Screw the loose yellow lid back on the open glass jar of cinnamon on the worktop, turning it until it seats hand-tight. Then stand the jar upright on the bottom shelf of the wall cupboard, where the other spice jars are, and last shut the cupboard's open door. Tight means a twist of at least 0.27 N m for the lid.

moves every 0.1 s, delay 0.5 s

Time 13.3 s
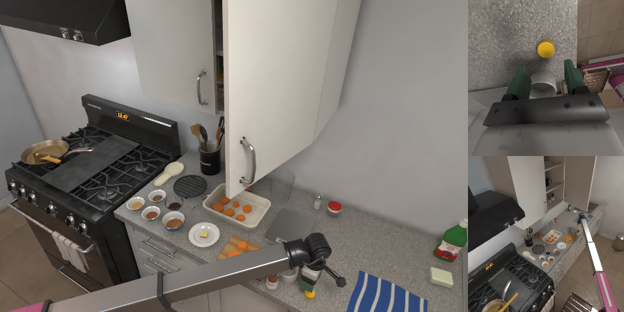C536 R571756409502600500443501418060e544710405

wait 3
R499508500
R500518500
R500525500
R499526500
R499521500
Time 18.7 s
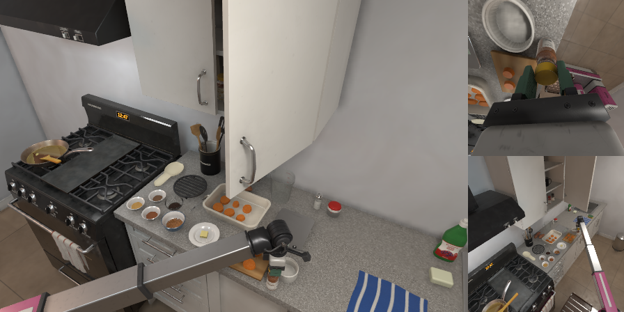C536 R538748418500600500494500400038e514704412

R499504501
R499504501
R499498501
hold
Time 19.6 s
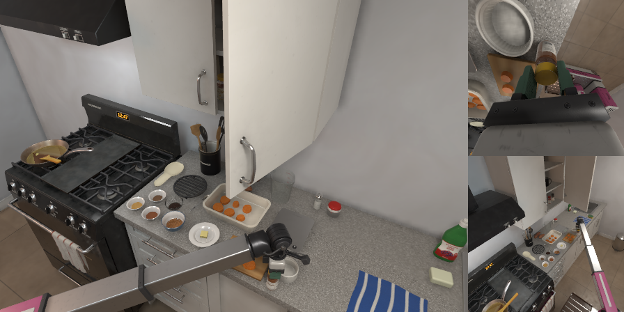C536 R538752418500600500494500400038e513708412

R499503501
R499504501
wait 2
R499507500500508500500
R499510500500518500500
R499511500500532500500
R499511499500545501500
R499511499500551501500
R498511499500552500500
R498512500500552500500
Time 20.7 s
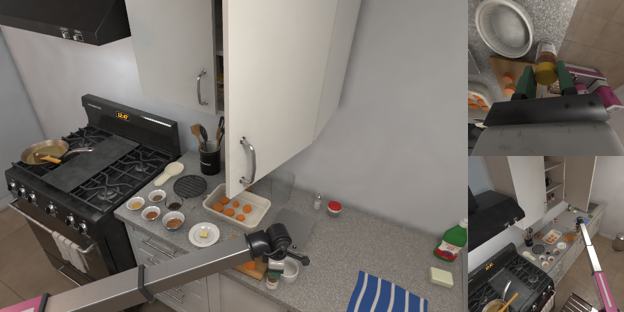C536 R538752418501600500486500401038e513709412

R498512500500552500500
R498512500500552500500
R498512500500552500500
R498513500500553500500
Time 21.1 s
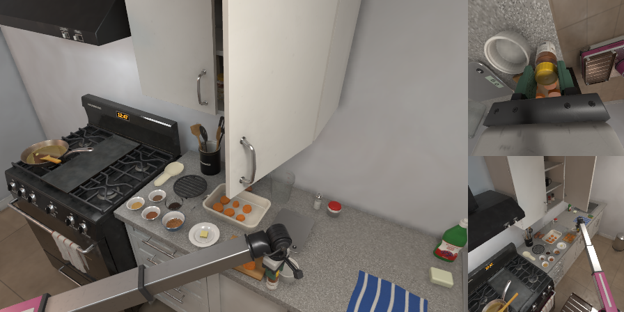C536 R537752417500600500429500430038e514709411

R498513501500553501500
R498513501500552501500
R498513501500552500500
R499513501500552500500
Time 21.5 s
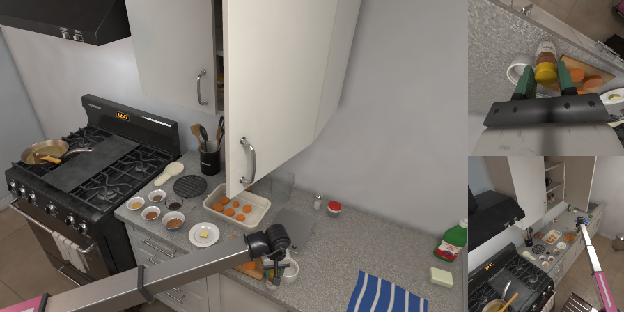C536 R537752417501600500400501499038e513709411

R499514502500552501500
R499514502500553501500
R499514502500553500500
R499514502500552500500
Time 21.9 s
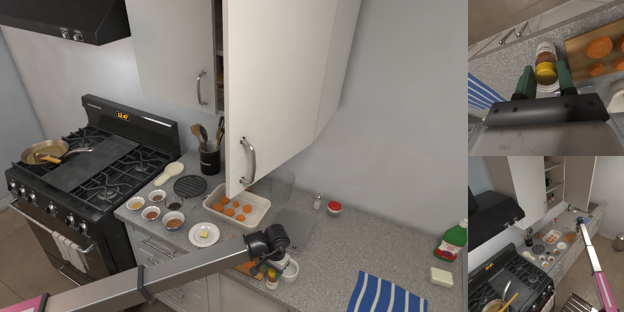C536 R536753417501600500428500569038e512709411

R500515502500552501500
R500515502500552501500
R500515501500552501500
R500515501500548500500
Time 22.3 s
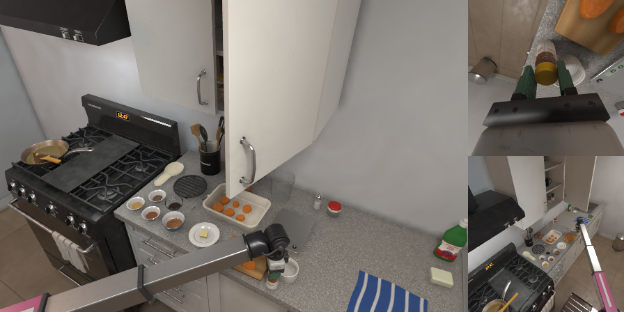C536 R536753418500600500497500600038e512709412

R500515501500542501500
R500515501500532501500
R500515501500522501500
R500515501500512501500
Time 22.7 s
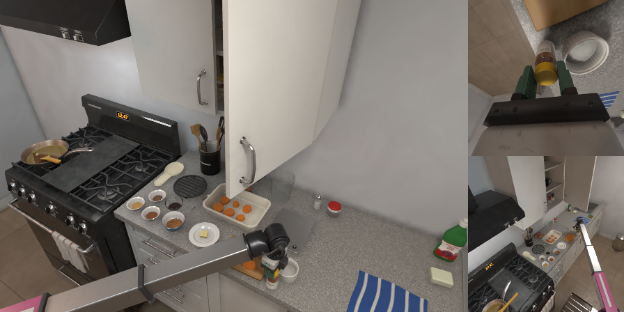C536 R536753418500600500568500574038e512709412

hold
R500515501500502500500
hold
hold
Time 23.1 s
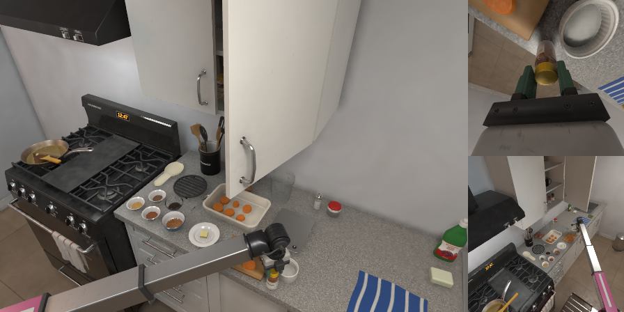C536 R537753419500600500596500528038e513709413

R500511501
R500507501
R499503501
R499499501
